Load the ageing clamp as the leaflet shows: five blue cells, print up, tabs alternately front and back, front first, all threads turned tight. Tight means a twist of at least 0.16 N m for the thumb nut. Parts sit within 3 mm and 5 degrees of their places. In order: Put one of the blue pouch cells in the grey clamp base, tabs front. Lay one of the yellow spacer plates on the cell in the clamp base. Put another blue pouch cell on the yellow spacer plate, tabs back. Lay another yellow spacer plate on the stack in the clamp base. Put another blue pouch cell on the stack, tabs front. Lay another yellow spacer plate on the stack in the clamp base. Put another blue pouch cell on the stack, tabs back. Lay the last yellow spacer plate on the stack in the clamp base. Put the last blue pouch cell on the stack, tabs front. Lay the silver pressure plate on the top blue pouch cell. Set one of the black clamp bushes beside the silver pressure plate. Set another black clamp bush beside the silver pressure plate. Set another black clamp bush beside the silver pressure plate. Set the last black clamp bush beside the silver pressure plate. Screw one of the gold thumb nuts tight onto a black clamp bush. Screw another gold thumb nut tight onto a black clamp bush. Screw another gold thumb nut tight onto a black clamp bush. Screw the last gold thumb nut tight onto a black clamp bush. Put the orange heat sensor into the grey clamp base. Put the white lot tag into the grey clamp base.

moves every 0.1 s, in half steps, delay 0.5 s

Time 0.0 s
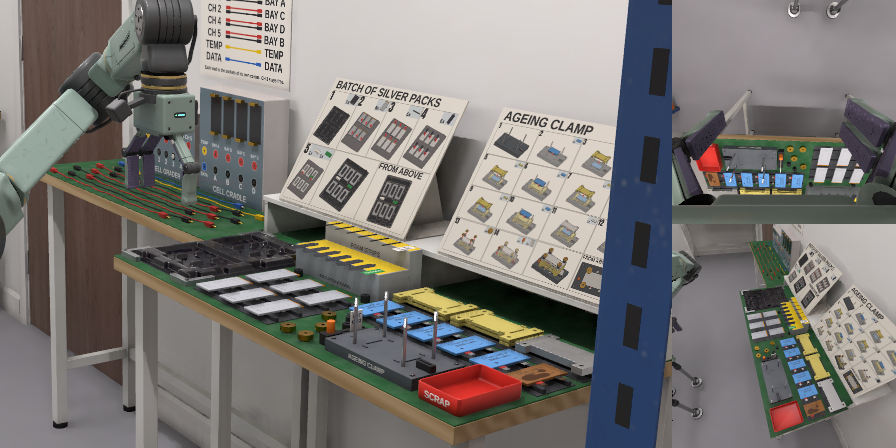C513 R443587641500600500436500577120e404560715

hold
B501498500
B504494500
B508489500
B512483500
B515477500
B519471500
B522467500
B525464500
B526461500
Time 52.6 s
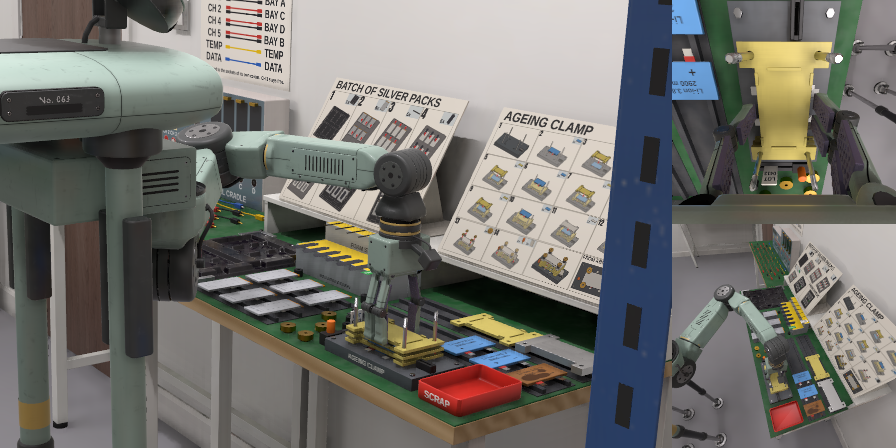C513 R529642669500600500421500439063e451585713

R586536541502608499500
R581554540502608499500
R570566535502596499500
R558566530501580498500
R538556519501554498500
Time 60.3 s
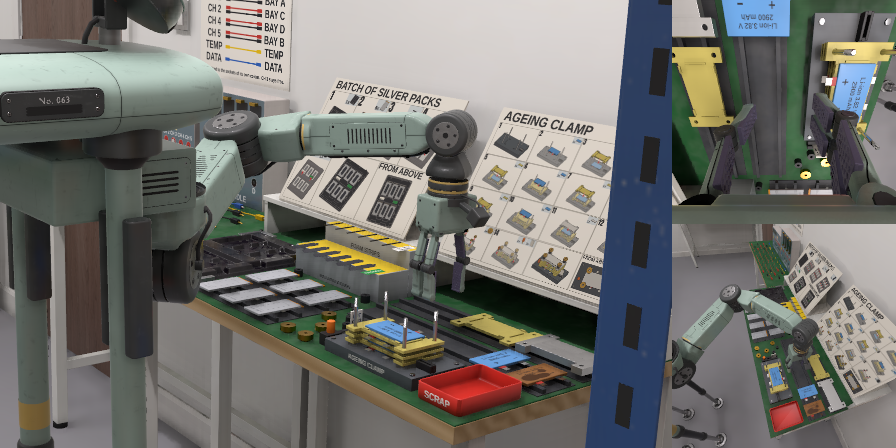C513 R551629686499600499421499439062e464580710

R521540517
R508522506
R502508501
R500502500
hold
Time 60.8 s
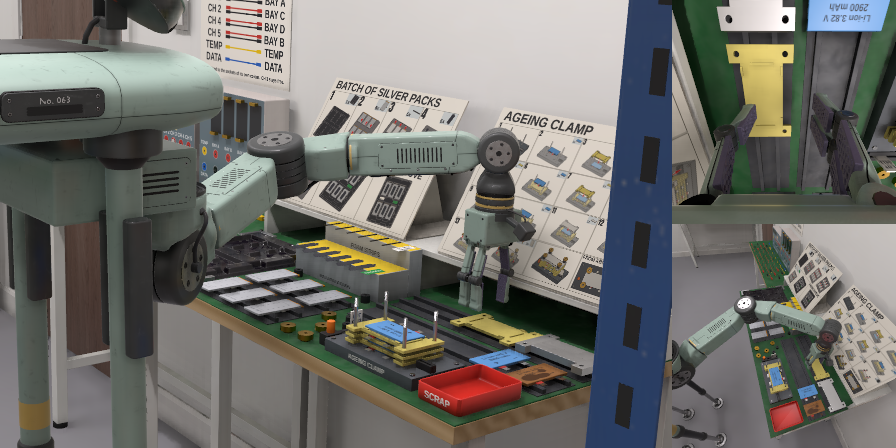C513 R571639703499600499421499439062e481588705

hold
hold
R505516503
R510530506
R508534506
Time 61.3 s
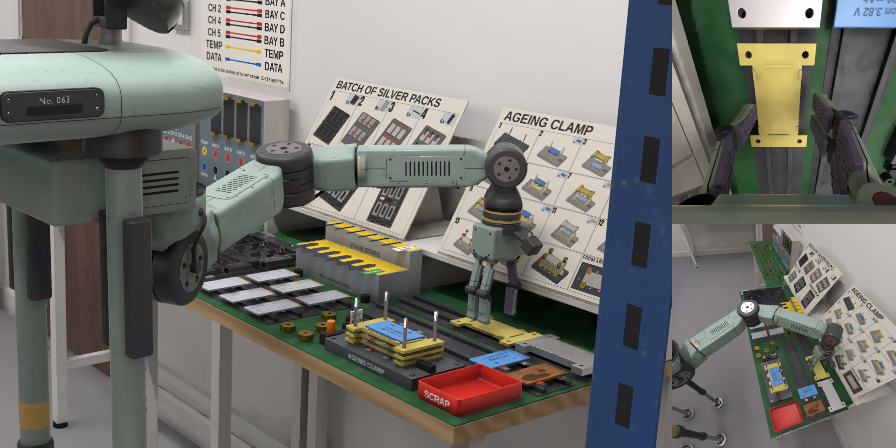C513 R574644705500600500421500439062e483590705

R503522503
hold
R500504500
hold
R500500500500500500486
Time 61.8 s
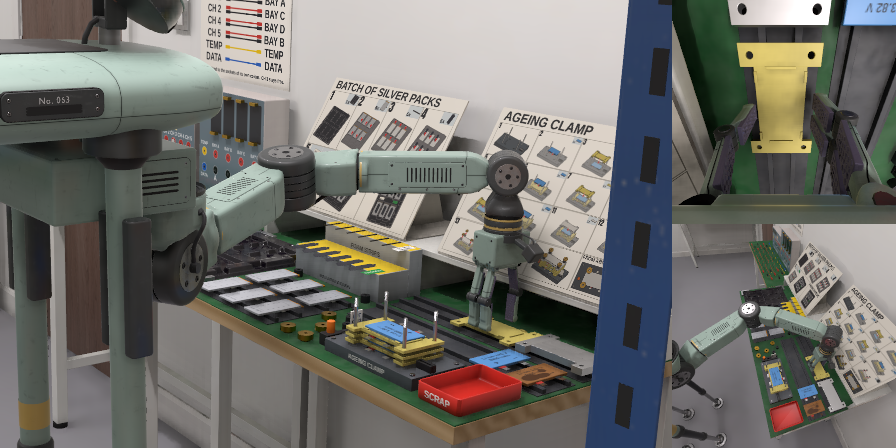C513 R575649705500600500421500439062e484592705

hold
hold
hold
hold
hold
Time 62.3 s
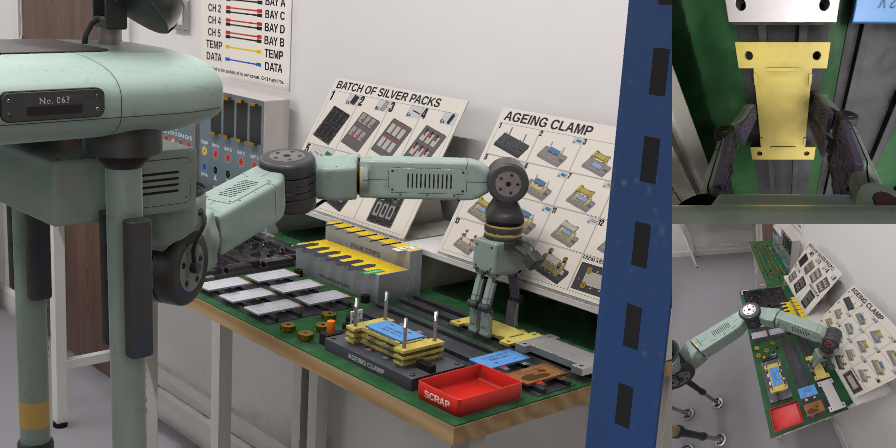C513 R575651706500600500421500439062e485593705

hold
R500500500500500500490
hold
hold
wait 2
R495478495
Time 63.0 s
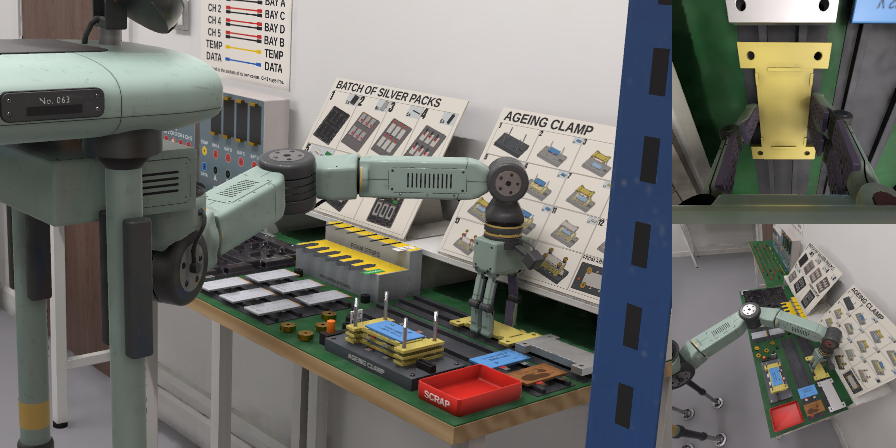C513 R575650706500600500421500439055e485593705

R484452488
R461430469
R441424450
R425428439
R418434433
R412444429
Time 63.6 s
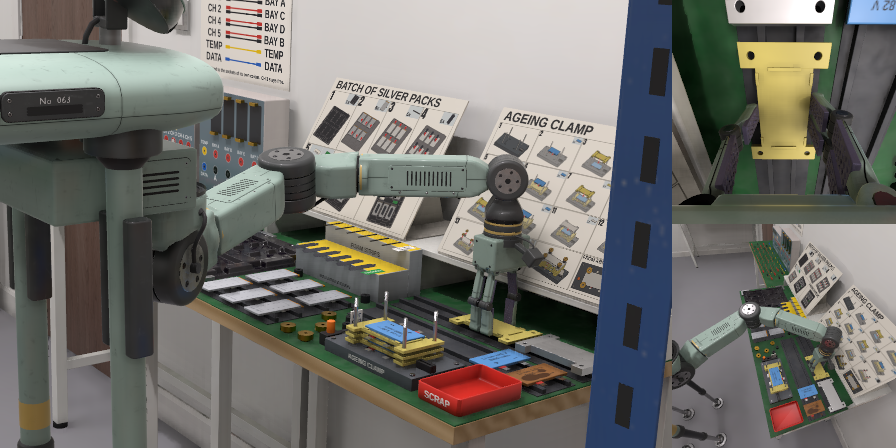C513 R574648705500600500421500439055e484593705

R410450427
R407458424499498502500
R407468424
R414486428
R425502438
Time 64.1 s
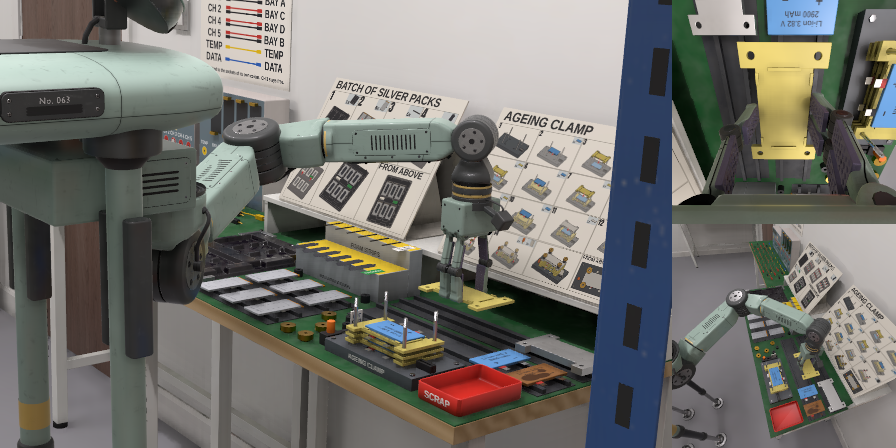C513 R555629690501600501421501439055e467580709

R452518459
R475526478
R492522494
R498510499
hold
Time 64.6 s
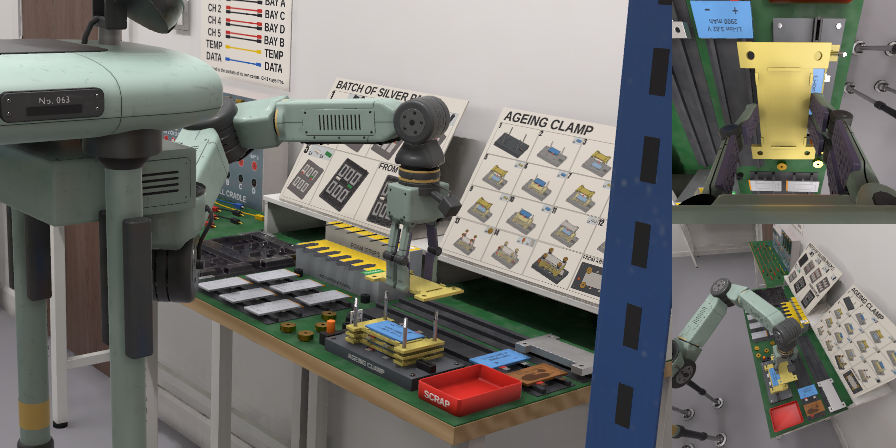C513 R534623673501600501421501438055e454575710

hold
R500510500
R500522500
R500528500
R500530500
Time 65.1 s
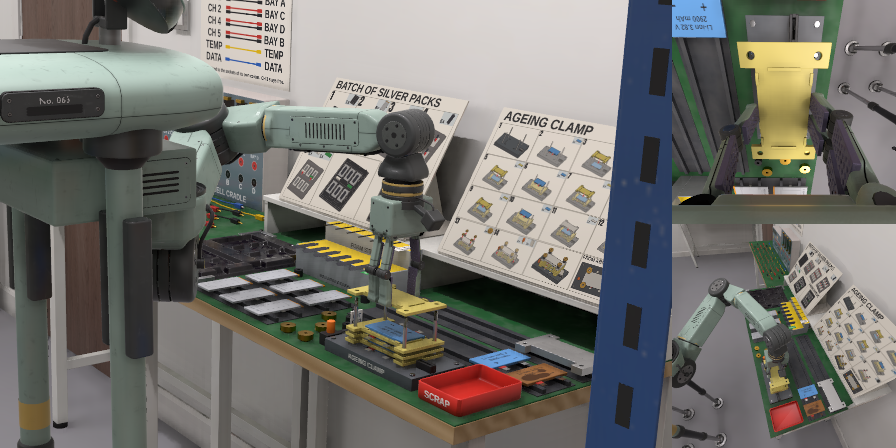C513 R529627669500600500421500438055e450576710

R500536500
R499538498
R500534500
R500522500
R500512500
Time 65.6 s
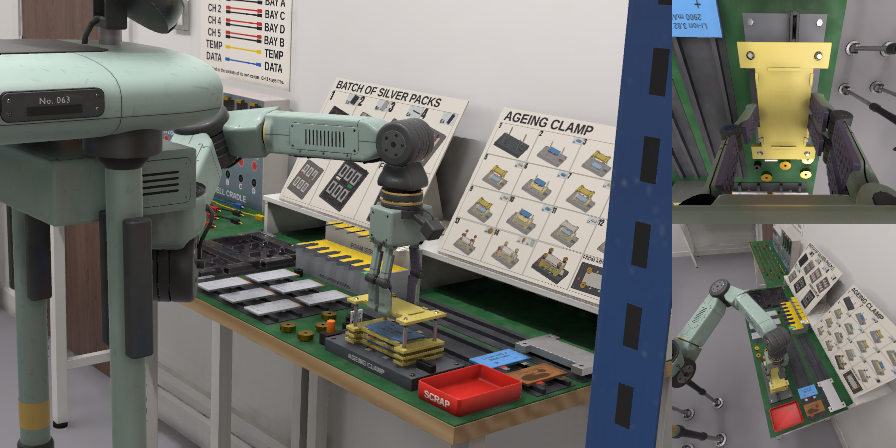C513 R530631669500600500421500438055e450577711

hold
hold
R500502500500500500510
R500500500500500500508
R500500500
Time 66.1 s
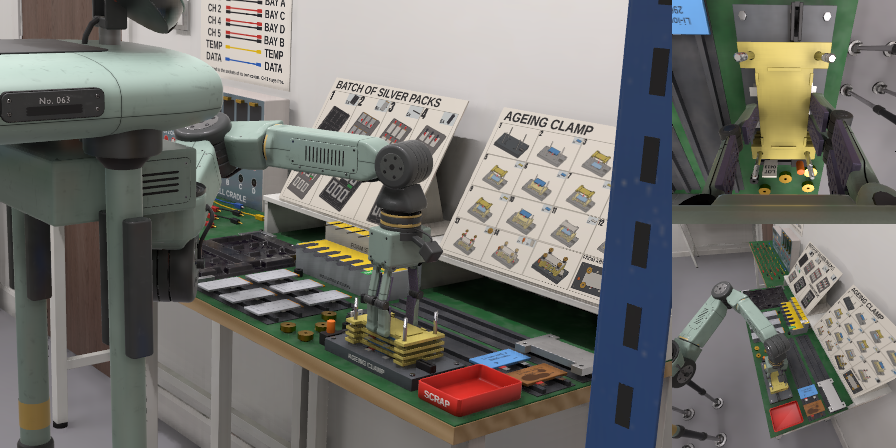C513 R530639669500600500421500438055e450581712

hold
hold
hold
R504466499500512500500
R513430501500528500493
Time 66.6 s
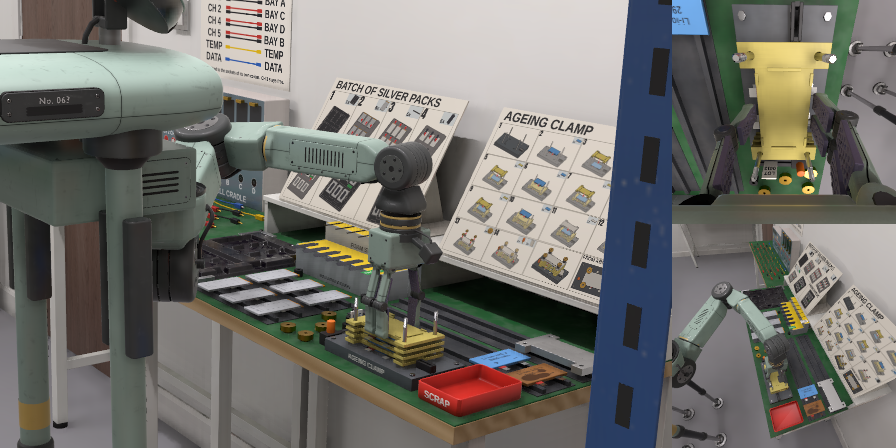C513 R529639669500600500421500438063e450581712

R542410501500556500500
R575418500500584500500
R606454500501602502500
R622496500500610500500
R624540499500608500500e611530472
R614564500502606499500e590528471
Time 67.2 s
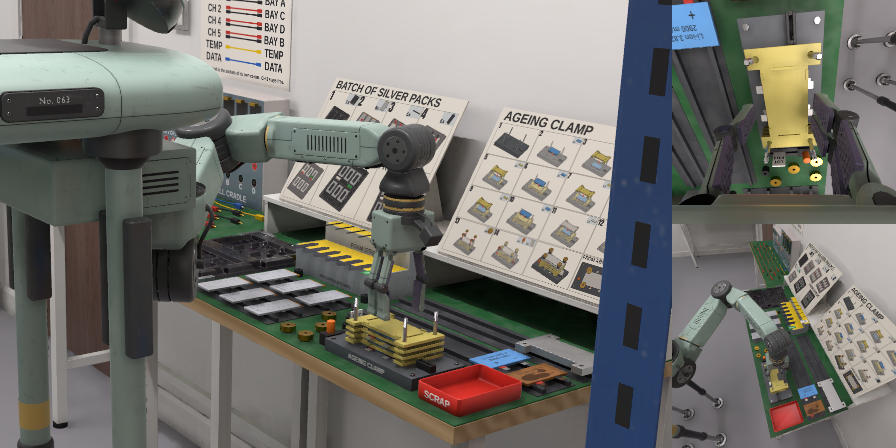C513 R531630669500600500414500449061e451579711

R596584501501600498500e574538476
R568592500501584498500
R540578502501554498500
R521558501501530498500
R506528500501512498500
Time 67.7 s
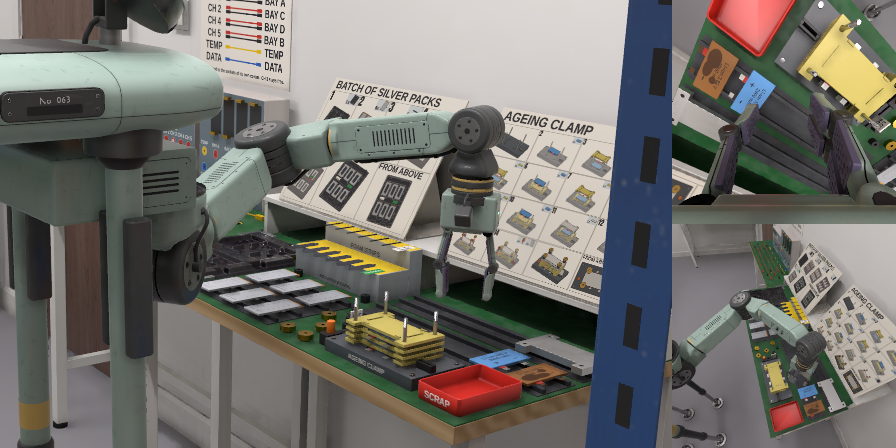C513 R559626669499600499407499536056e476583707

hold
R500502500
hold
R500504500
R498514501
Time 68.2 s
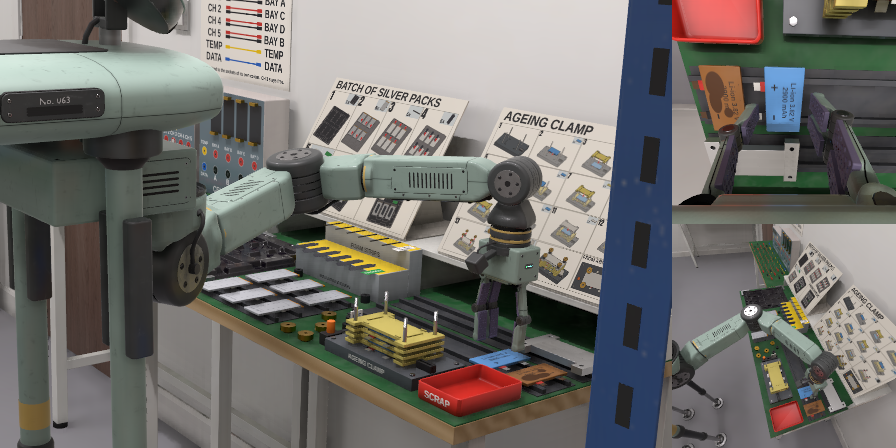C513 R572645669499600500438500579056e489593703

R498526501
R500526500
R500520500
hold
hold
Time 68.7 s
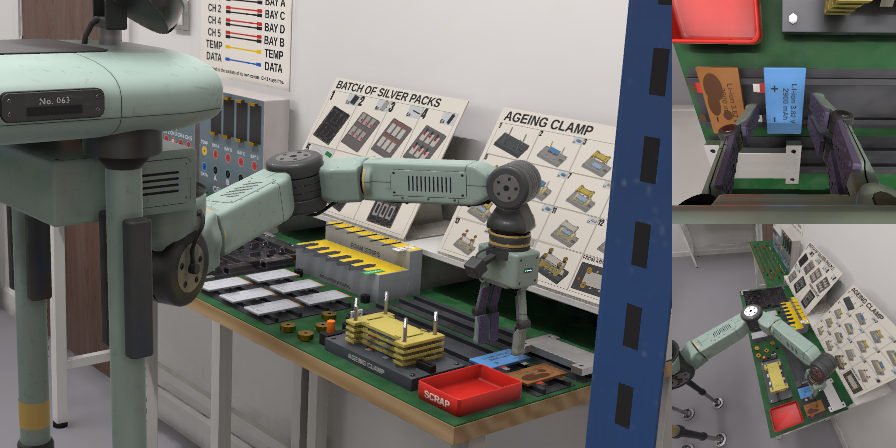C513 R572646669500600500439500579056e488594703

hold
R500500500500502500485
hold
hold
hold
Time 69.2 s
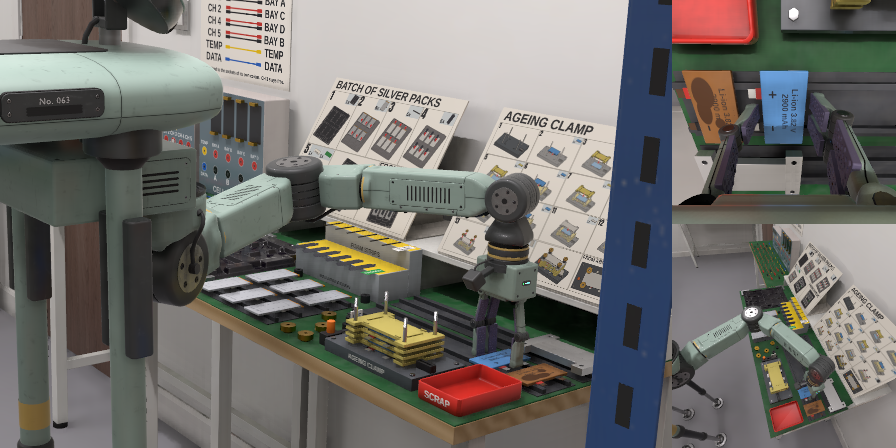C513 R571650669500600500439500579056e488596703

hold
hold
hold
R500500500500500500492
hold
hold
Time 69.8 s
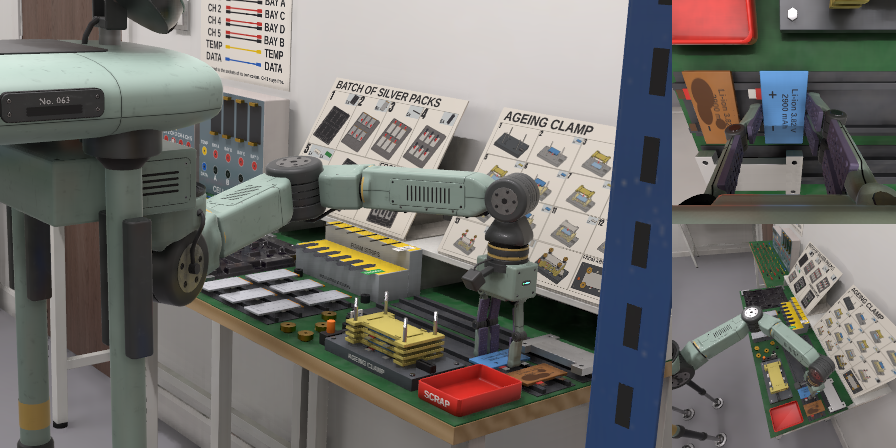C513 R571650669500600500439500579047e488596703

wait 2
R500478500500480500500
R498456501500456500500
R492440500500424500500
R485438500500402500500
R481442499500388500500
R477448500500388500500
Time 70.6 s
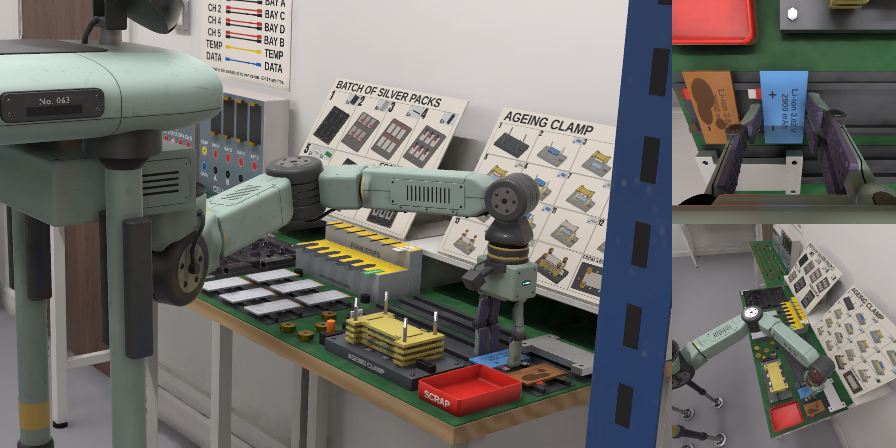C513 R571650669500600500439500579047e488596703

R473452501498386501500
R471456500498388501500
R467458501500386500500
R465462501501386502500
R463466500501388502500e466472503
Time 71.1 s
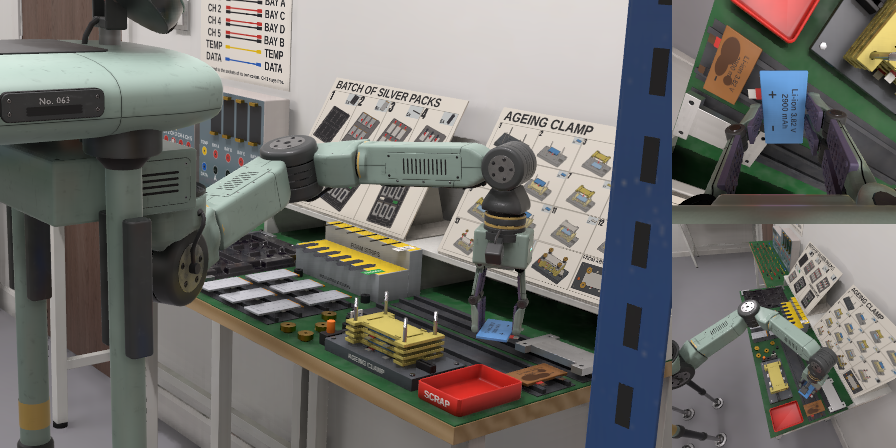C513 R569637669500600500403500523047e486586703

R461470500498386501500e467484507
R456474499500384500500e464492512
R455476502500384500500e463490510
R454480500501386502500e463496510
R452484501499384502500e461494509
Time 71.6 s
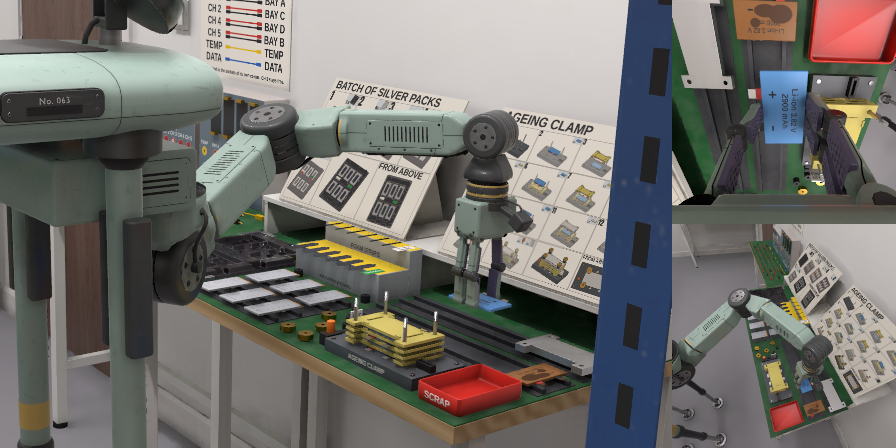C513 R561625669500600500429500430047e478574703

R450492499498386501500e457496510
R448498500500384500500e453494509
R450506499501386502500e457502510
R450514499499386502500e456500508
R454528500498386501500e458510512
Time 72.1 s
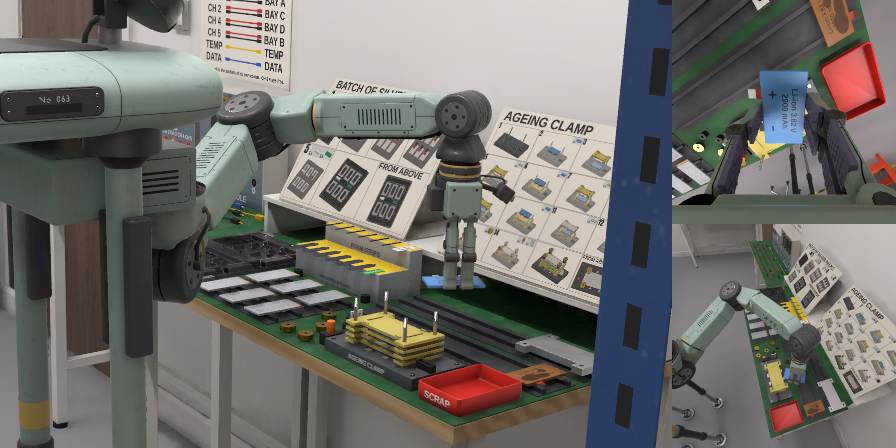C513 R550619669500600500522500403047e468571705

R461538500500388500500e461512511
R469550500501384502500e469510508
R477556500498392501500e480520510
R487552499498424501500e490522509
R494544500500458500500e495516505
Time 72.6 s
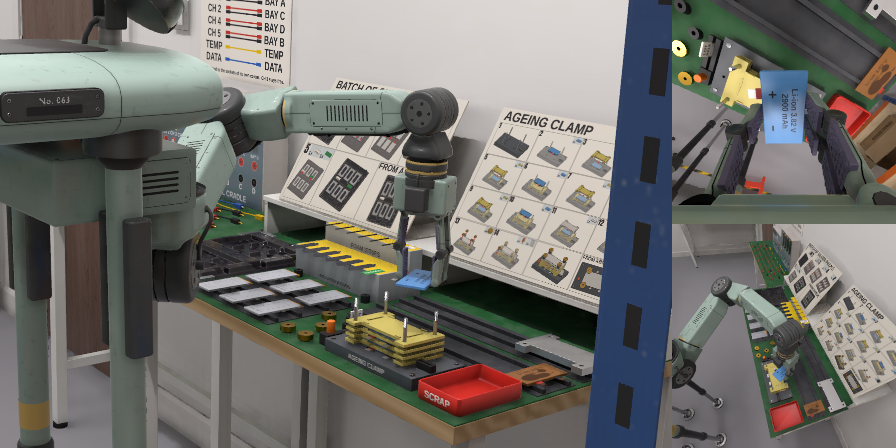C513 R537619669500600500595500468047e456571708

R498524501500484500500
hold
hold
hold
R500510500
